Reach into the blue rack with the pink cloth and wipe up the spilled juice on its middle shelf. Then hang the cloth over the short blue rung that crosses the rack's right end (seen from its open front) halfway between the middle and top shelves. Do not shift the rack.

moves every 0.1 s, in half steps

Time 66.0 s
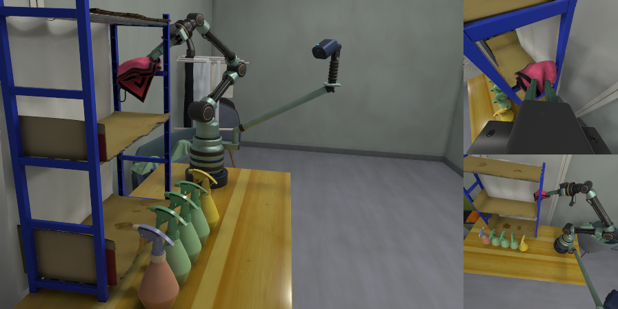C517 R435517562447554434429515569016

hold
R500500500500500500492
R500500500500500500492
R500500500500500500495
hold
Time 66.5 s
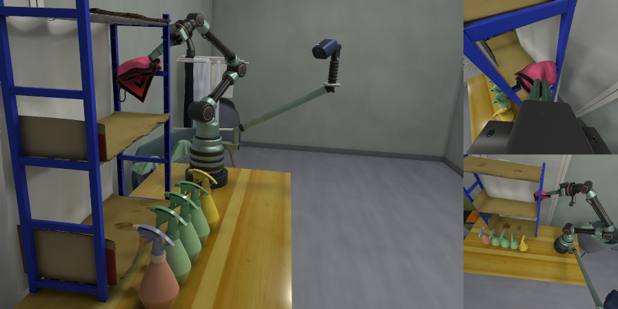C517 R435517562447554434429515569004

hold
hold
hold
hold
hold
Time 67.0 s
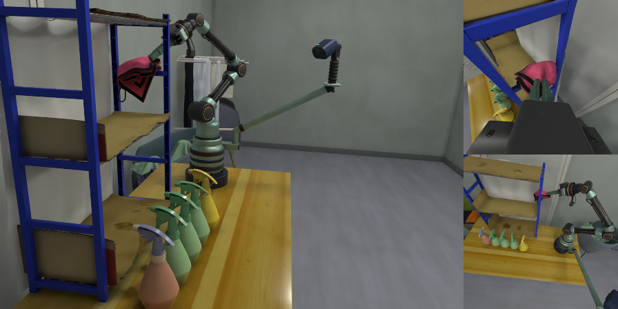C517 R435517562447554434429515569004

hold
hold
hold
hold
hold
